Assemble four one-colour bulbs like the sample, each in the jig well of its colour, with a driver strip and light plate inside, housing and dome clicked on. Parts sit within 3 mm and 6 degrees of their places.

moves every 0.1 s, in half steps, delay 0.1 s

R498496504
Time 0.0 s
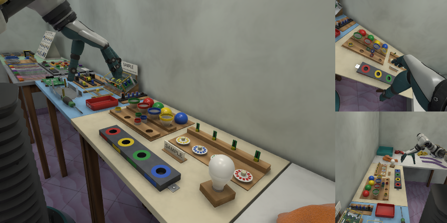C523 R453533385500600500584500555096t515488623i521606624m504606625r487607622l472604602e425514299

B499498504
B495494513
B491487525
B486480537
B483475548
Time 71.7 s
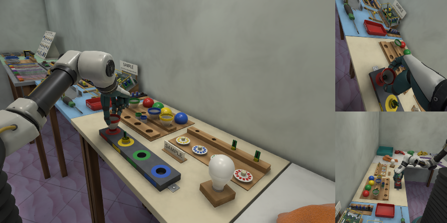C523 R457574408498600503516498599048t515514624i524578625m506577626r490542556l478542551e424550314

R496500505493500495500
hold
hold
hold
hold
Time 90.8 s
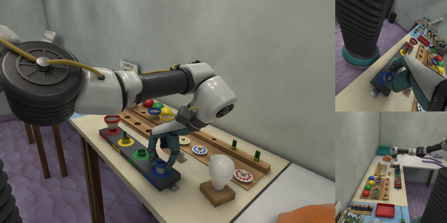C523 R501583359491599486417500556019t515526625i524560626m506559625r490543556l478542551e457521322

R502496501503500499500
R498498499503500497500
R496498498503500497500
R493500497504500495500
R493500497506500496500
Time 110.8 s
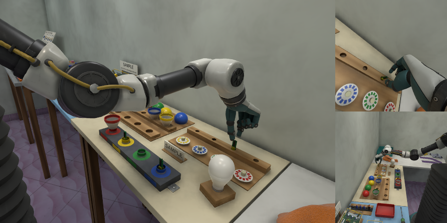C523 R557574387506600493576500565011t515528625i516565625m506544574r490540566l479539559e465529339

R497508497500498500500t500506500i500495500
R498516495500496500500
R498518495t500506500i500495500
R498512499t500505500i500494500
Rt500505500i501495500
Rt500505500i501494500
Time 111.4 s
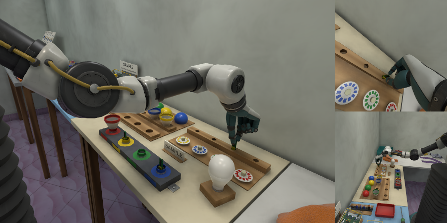C523 R558578387506600493575500566001t515535625i516559626m506544574r490540566l479539559e465529339

Rt500502499i500497499
Rt500504498i500495498m500500498r500501498l500500499
R496490498m500500497l500500498
R496482498m500500497r500500497l501500497
R496470498t501504499i501497499m500500497r500500498
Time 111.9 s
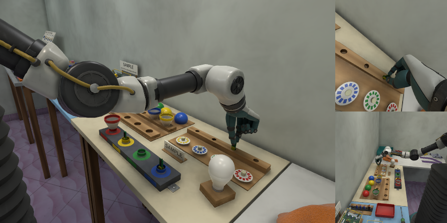C523 R557578387506600493575500566000t515537624i516556626m506544572r490541564l478539558e465529339

R490464498
R467464495
R439470489
R411476483501502498500
R393480480
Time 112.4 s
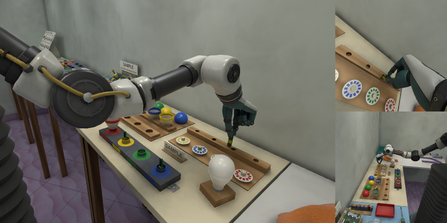C523 R552572386506600493575500566000t515537624i516557626m506544570r491541562l479539556e463533332

R384486480
R384488482502502501500
R382488481
R382488479500502500500
R382488479500502500500
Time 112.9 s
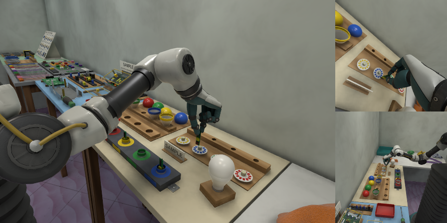C523 R525568381507600495576498565000t515537624i516557626m506544569r491541562l479539556e451544312

R382490481
R386490481
R392492481500502500500
R408496486
R423502491500502500500
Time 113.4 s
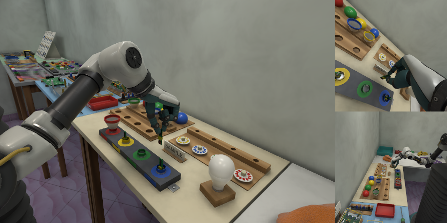C523 R497566376508600495577497564000t515537624i516557626m506544569r491541562l479539556e434552303

R452510494
R475516498
R491514500
hold
hold
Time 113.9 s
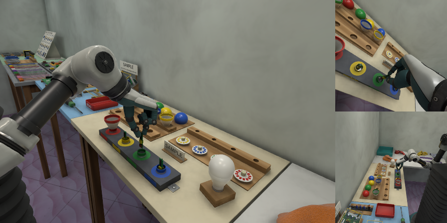C523 R486569375508600495578497563000t515537624i516557626m506544569r491541562l479539556e421556304

hold
R497498503
hold
hold
hold
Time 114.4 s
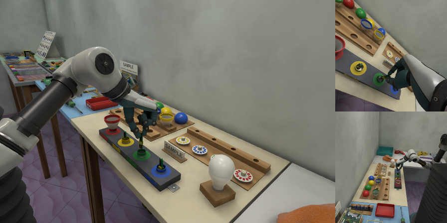C523 R486569375508600495578497563000t515537624i516557626m506544569r491541562l479539556e420557304

hold
R499498502
R501500503
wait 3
R498502499501504498500
R497508497502506496500
R497516497
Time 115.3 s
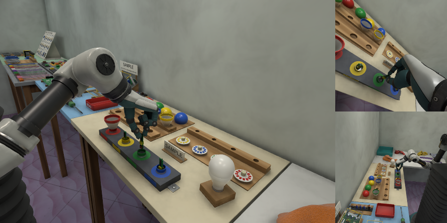C523 R486570375508600495578497563000t515537624i516557626m506544569r491541562l479539556e420557304

R498522499
R499526502
R499524502
R497518501
R497512501
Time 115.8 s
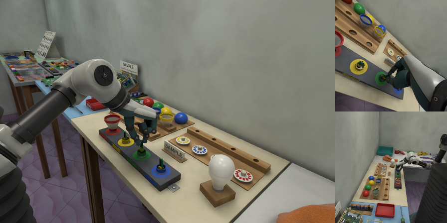C523 R486575374509599496579495561000t515537624i516557626m506544569r491541562l479539556e416557303

R497506501
R499504502
hold
hold
hold
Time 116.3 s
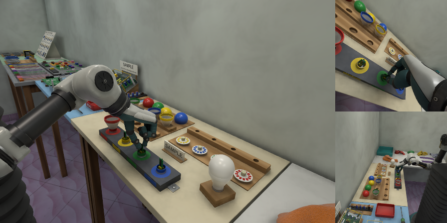C523 R486578374509599496579495561000t515537624i517557626m506544569r491541562l479539556e415557303

Rt501502499i500498499
Rt500501500i500499500
Rt500498500i500502500
Rt500496500i500504500
Rt500495500i500505500
Ri499504500m500500501r500500501l500500501
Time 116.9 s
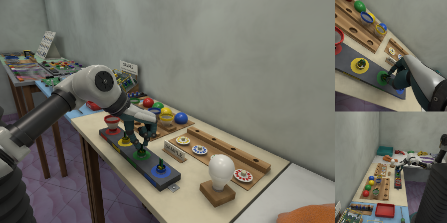C523 R486578374509599496579495561002t515534624i516560626m506544569r491541562l479539556e415557303

Rm500500502r500500502l500500502
Rm500500502
R497494501m500500502r500500502l500500502
R498490499m500500502
R499484497m500500502
R499478497m500500502
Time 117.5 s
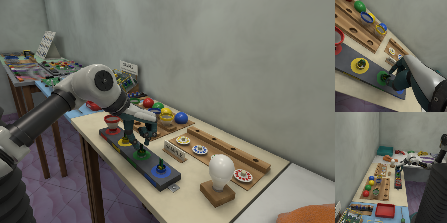C523 R486577374509599496579495561006t515532624i516563626m506544572r491540565l479539559e415557303

R497476497
R496476498
R496480498
R498482499
hold
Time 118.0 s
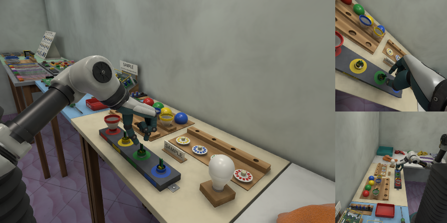C523 R486573373510599496579495561006t515531624i516563626m506544574r491540565l479539559e418557302

R499494502
hold
hold
hold
Rt500499500i500502500
Rt500490502i500513502m499501511
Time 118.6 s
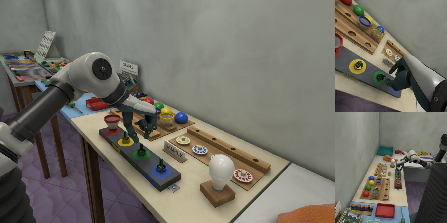C523 R486572373509599496579495561007t515531624i516563626m506544574r491540565l479539559e419556302

Rt500474502i501527502m498510532
Rt500464499i504534499m498539546
Rt500468497i506527497m499558536
Ri507516497m502545516
Rt500491498m502526502
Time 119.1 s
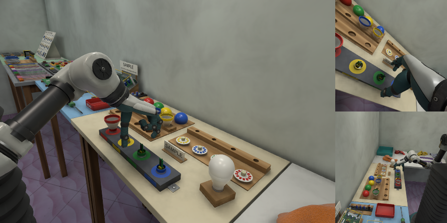C523 R486572373509599496579495561088t515493624i520602625m504590625r491540565l479539559e419556302

hold
hold
R500492509502498501500t500503501i500497501m500497500
R504488517502496501500t500512502i500488501m500488500
R509486534501490503500t500511501
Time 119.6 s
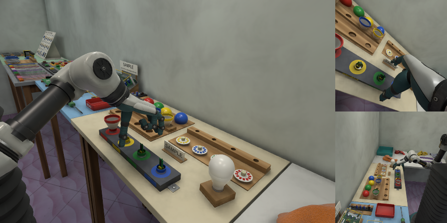C523 R486571373509600496579495561096t515488623i524605625m506605625r491540565l479539559e419556302

R513492551501486503500t500512500i500490499m500489500
R519496572501482503500t500502500i500502500m500499500
R523498587500480504500t500504500i500499500m500497500r499500498l500500498
R528500600500476504500t500503500i500498500m500499500r499500500l500500501
R529502604502474505500t500505500i500495500m500497500r500500499l500500499
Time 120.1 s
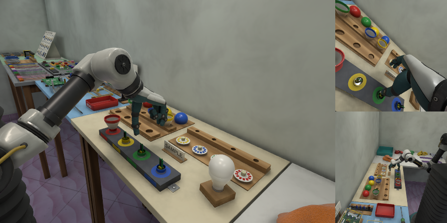C523 R491570389506600498570497572074t515502625i524593626m506591625r490540564l479539558e423557317

R530502607502472505500r500500499l500500499
R531502605502474505500t500501500i500499500r500500501l500500501
R530502602501474503500t500499500
R526504596501476503500r500500502
R521504581501480503500
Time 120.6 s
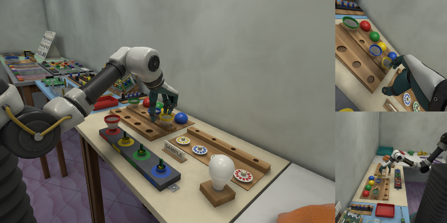C523 R498572413502600499553500585069t515506625i524589626m506589625r490540565l478539559e432552341

R517506562501484503500
R511510540502488501500
R506512522502494501500
R500508509
R498502504
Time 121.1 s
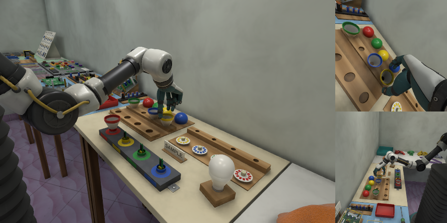C523 R503575428500600500542500591069t515505625i524589626m506589625r490540566l478539560e437545353

hold
R497498501500498500500
hold
hold
hold
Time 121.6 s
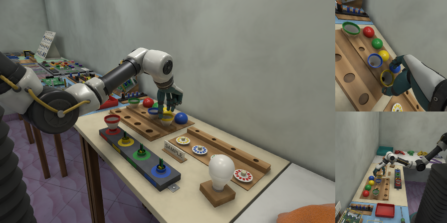C523 R503575428500600500541500591069t515505625i524589626m506589625r490540566l478539560e437545353

hold
R497496497
hold
R497496497
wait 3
R502504501t500504500i500496500m500495500
R505510502
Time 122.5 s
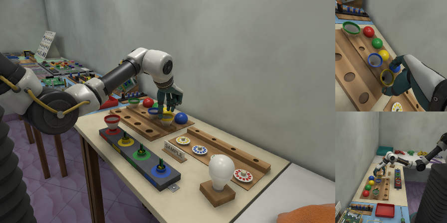C523 R503575428500600500541500591069t515505625i524589626m506589625r490540566l478539560e437545353

R504514502i500496500m501495500
R500514500t500504500i500496500m501495500
Ri500496500m500495500
Rt500504500i500496500m500495500
Rt500504500i500495500m500495500
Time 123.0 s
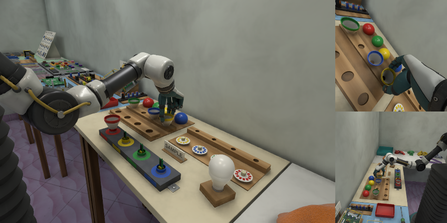C523 R504579428500600500541500591055t515511625i524582626m506580626r490540566l478539560e438545353

Rt500504500i500495500m500495500
Rt500499500i500495500m500499500
Rt500502500i500499500m500498500
Rt500509499i500497500m500496499r500500498l501500498
Rt501515498i499495499m500493498r500500497
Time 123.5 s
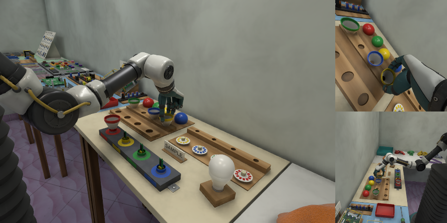C523 R504579428500600500541500591051t515512625i524578626m506577626r490540566l478539560e438545353

R498494499t501515498i499494499r500500497l501500497
R498488499t501516498i499491499m500491498r500500497
R496478498r500500497l501500497
R493470495503496499500t500515498r500500497
R481466479504488500500i499492499r500500497l500500498
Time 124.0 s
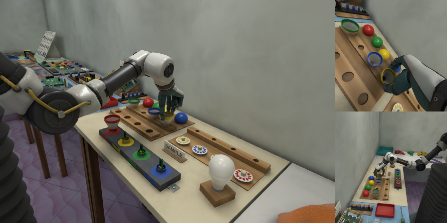C523 R504576428500600500541500591048t515514624i524577626m506577625r490540561l479539555e438545353

R469468460508478501500r500501497l500500498
R457468444510472502500
R451470433513466501500r500501498l500501498
R444472428514464504500
R444474428513464506500
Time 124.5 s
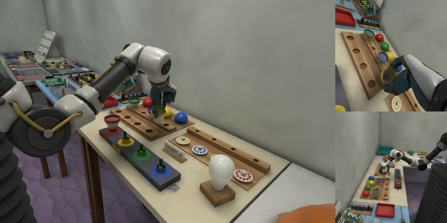C523 R495569416499600508521492598048t515514624i524577626m506577625r490541558l479540552e439549338

R444474428513464506500r499501499l500501499
R444476428512464507500
R445478430512464507500
R447478431511464509500r500501499l500501499
R451482437509468508500
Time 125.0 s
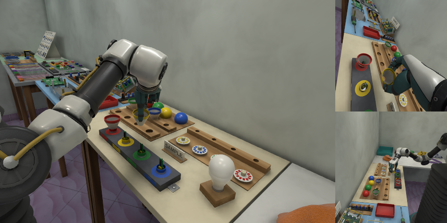C523 R481564399491598517491482598048t515514624i524577626m506577625r490542556l478541551e447546307

R459488449508474508500
R471500468506482507500
R483510484505490504500
R493510495
R498504499500498500500
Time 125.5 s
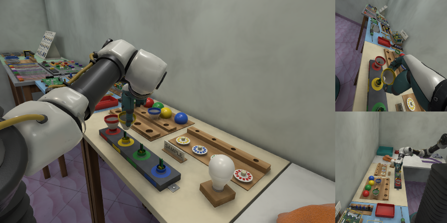C523 R474564390483597520476476594048t515514624i524577626m506577625r490543556l478542551e455533287

R499500502
hold
hold
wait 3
R498498504
hold
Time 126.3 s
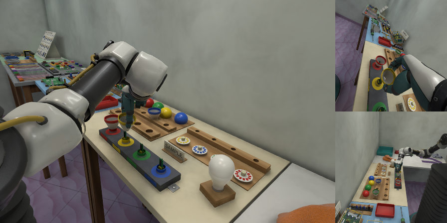C523 R474565390483597520475477594048t515514624i524577626m506577625r490543556l478542551e455533287

hold
hold
R498500499498500504500
R496504498
R496504498500500504500
R496504500
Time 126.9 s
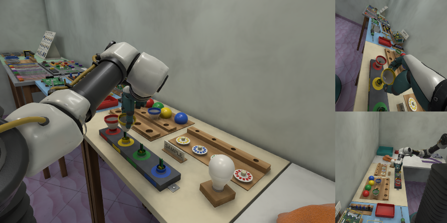C523 R474565390482596519475477594048t515514624i524577626m506577625r490543556l478542551e454534288

R497502501
R497504503
R497502503
R495500507
R495498507
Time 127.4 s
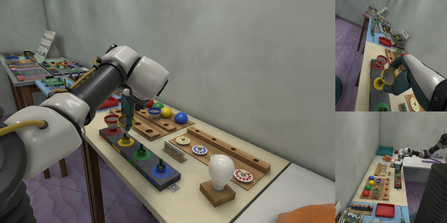C523 R473567390480596519476476594048t515514624i524577626m506577625r490543556l478542551e454535288

R493498506498500499500
R493500506495500496500
R493500506493500495500
R493502506491500492500
R495504507490500489500
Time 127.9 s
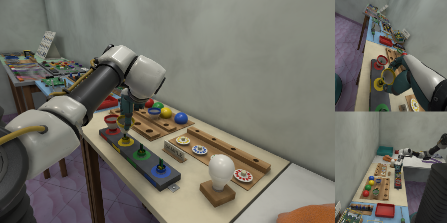C523 R472567391482597517475479595048t515514624i524577626m506577625r490543556l478542551e451538291

R495510507488500488500
R496514505488500488500
R497516503491500492500
R498514504
R498510504
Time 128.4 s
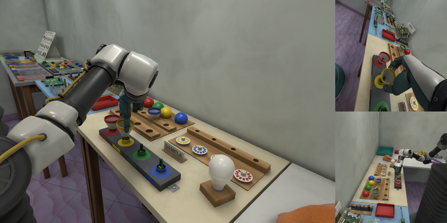C523 R472570391491599508474490596048t515514624i524577626m506577625r490543556l478542551e445545299

R499506502
hold
R500500500
R501500498
R500500496
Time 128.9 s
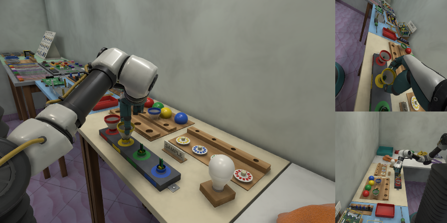C523 R472572392491599508474490596048t515514624i524577626m506577625r490543556l478542551e444546300

R498500495
R495500496498500499500
R496498500496500498500
R497498503495500496500
R497500507494500493500
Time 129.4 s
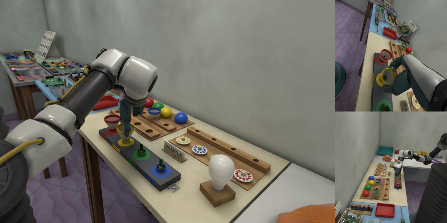C523 R472573390491599506474491596048t515514624i524577626m506577625r490543556l478542551e444546299

R493502510494500493500
R493502510492500494500
R493500506492500494500
R496500505
R497500503497498497500
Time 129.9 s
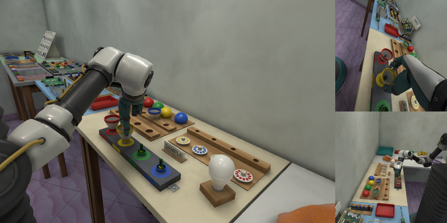C523 R472574392497600501474498597048t515514624i524577626m506577625r490543556l478542551e439550307

hold
R497498501t502516498
hold
hold
R497496501t501513499i499493499m500493499
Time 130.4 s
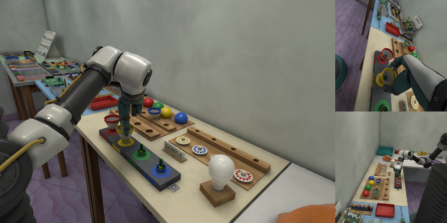C523 R471574392498600499473500596048t516514624i524577626m506577625r490543556l478542551e438551309

Rt500506500i500497500m500497500
R497492501t500499500i500501500m500501500
R497488501t500498500i500503500m500503500
R499478502t500496500i500505500m500505500
R499470508t499490500i500511500m500513500r500500503l501499503
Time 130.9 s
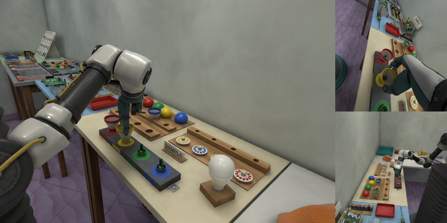C523 R471573392498600499473500596053t516511625i524580626m507579626r490543556l478542551e439551308

R496466529t499493500m500510500r500499504l500499503
R493472551m500506499r500498507l501498506
R491482577i500501499l500499503
R490492594r500500503
R489498606501500498500t500501500r500500502l500500502
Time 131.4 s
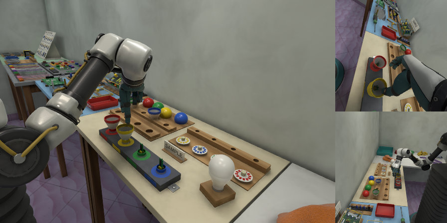C523 R470567403498600500473500596071t515504625i524589625m507590625r490541563l478540556e436553323

R487504610r500500502
R487506610r500500502
R489506606r500500502l501500501
R490504609l501500501
R488504608
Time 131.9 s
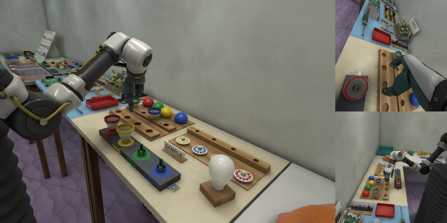C523 R468569430498600499473500596070t515504625i524589625m507590625r490541566l479540558e426549354

R488504608502500496500l500499501
R489506606
R488506602
R489506596
R492508584
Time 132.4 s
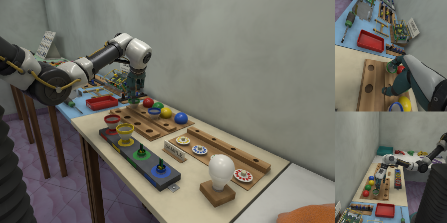C523 R466571454499600499473500596070t515504625i524589625m507590625r490541566l478539560e425536374

R494510565
R495512541
R497512523
R498508510
R498502504
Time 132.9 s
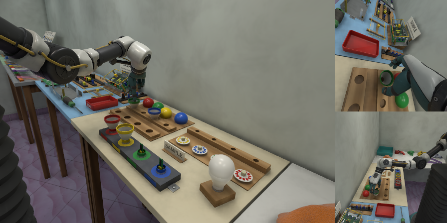C523 R465575469499600500473500596070t515504625i524589625m507590625r490541566l478539560e427525383

hold
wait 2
R498498499
R498500499t500504499i500493500m500495500
R501508498
R502516496t500504500i500494500m500495500
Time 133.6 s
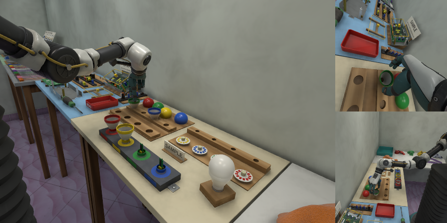C523 R465575470499600500473500596064t515507624i524585625m507587625r490541566l478539560e428524384

R502518496t500506500i500494500m500495500
R499514497m500495500
R498506499t500505500i500495500m500495500
Rt500499500i500499500m500495500
Rt500499500i500501500m500495500
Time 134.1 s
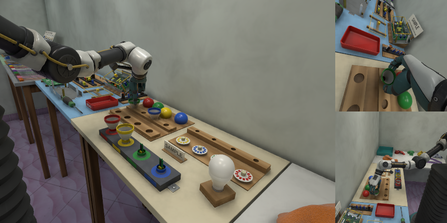C523 R466579470499600500473500596051t515512624i524578625m506579625r490541566l478539560e428524383

Rm500499500
Rt500507500i500497500m500499500r500500499
Rt501513499i499494500m500497499r500500497l501501498
R496494498t501516498i499493499m500494498
R496488498i499493499m500493498r500500497l501501497
